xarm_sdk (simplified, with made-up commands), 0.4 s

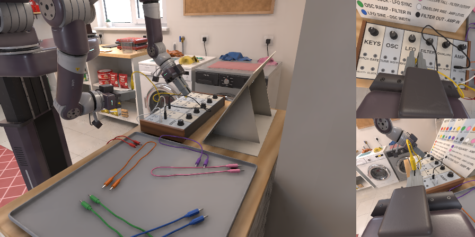R 353 -70 1022, 56 82 -10, 82 -57 0, 2. L 530 119 973, 61 -25 -76, -38 -92 0, 10. Base. Camera 655 -825 1286, -16 89 -42, 99 16 -3
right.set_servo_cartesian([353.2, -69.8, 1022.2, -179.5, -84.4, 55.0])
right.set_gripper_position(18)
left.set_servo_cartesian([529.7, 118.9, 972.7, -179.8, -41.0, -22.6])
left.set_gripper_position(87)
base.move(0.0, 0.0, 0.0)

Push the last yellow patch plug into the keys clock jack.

right.set_servo_cartesian([353.0, -69.5, 1022.4, -173.9, -84.3, 49.5])
right.set_gripper_position(0)
left.set_servo_cartesian([529.8, 118.5, 969.0, -179.8, -40.9, -22.6])
left.set_gripper_position(0)
base.move(0.0, 0.1, 0.0)
